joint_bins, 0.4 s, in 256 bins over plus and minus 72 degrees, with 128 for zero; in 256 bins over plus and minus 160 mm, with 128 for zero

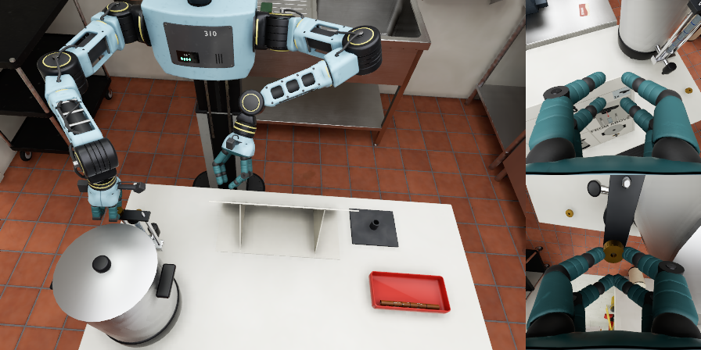R joints 95 20 -93 59 84 -97 30, 601 -175 1200, 3 -20 -98, 99 15 0, 17, tips 19 -16 130, 19 17 130, -19 5 126, -19 -5 126. L joints 118 53 -125 134 -135 51 -10, 491 118 1198, 66 -25 -71, -35 -94 1, 17, tips 19 17 131, 19 -17 131, -19 -17 131, -19 17 131. Torso joints 899. Base. Camera 1007 219 1984, -57 -1 -82, -5 100 3

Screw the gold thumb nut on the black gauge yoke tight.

125 120 135 108 136 118 207 4 128 128 128 128 128 128 128 128 128 128 128 128 128 128 128 128 128 128 128 40 128 128 128 128 128 128 128 128 128 128 128 128 127 128 128 128
